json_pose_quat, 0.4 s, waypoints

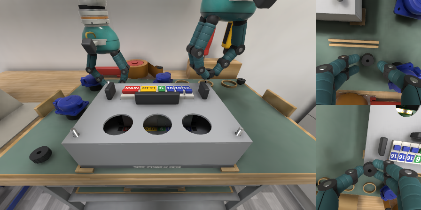R 446 -114 122, 2 1 -100, -19 98 1, 15, tips 0 -16 145, 12 16 146, -12 17 146. L 532 142 50, 1 0 -100, 0 100 0, 32, tips 0 25 146, 12 -24 146, -12 -24 146. Base. Head 0 37. Camera 195 0 216, 80 0 -60, 0 -100 0
{"right": {"position": [0.446, -0.114, 0.122], "rotation": [0.009, -0.095, 0.995, 0.005], "gripper": 0.015, "thumb": [0.000, -0.016, 0.145], "index": [0.012, 0.016, 0.146], "middle": [-0.012, 0.017, 0.146]}, "left": {"position": [0.532, 0.142, 0.050], "rotation": [0.003, 0.002, 1.000, -0.002], "gripper": 0.032, "thumb": [0.000, 0.025, 0.146], "index": [0.012, -0.024, 0.146], "middle": [-0.012, -0.024, 0.146]}, "base": [0.000, 0.000, 0.000], "head": [-0.002, 0.648]}

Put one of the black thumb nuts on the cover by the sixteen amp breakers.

{"right": {"position": [0.446, -0.114, 0.114], "rotation": [0.011, -0.094, 0.995, 0.007], "gripper": 0.001, "thumb": [0.000, -0.006, 0.141], "index": [0.012, 0.009, 0.143], "middle": [-0.012, 0.009, 0.143]}, "left": {"position": [0.533, 0.141, 0.050], "gripper": 0.033, "index": [0.012, -0.024, 0.147], "middle": [-0.012, -0.025, 0.146]}, "head": [-0.002, 0.646]}
